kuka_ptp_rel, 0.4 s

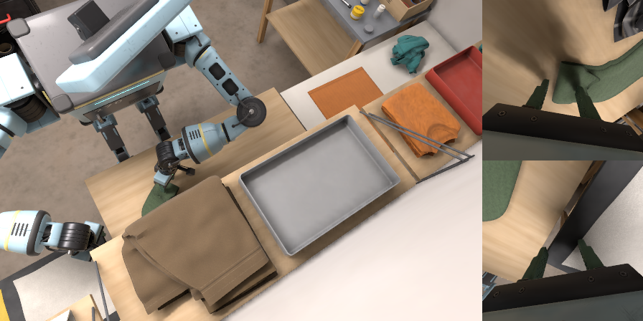R joints 113 58 -102 112 84 -77 9, 456 -297 858, -1 0 -100, 71 -70 0, 59. L joints 104 19 -109 117 61 -67 139, 360 0 790, 11 -18 -98, 54 -81 21, 52. Torso joints 420. Base. Camera 741 -49 1988, -25 27 -93, 53 84 10

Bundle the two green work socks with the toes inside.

R: PTP_REL {A1 -0.05, A2 -0.06, A3 -0.02, A4 -0.12, A5 0.01, A6 0.03, A7 -0.06}
L: PTP_REL {A1 -1.41, A2 -0.19, A3 -0.75, A4 -1.22, A5 -1.46, A6 0.78, A7 -0.28}
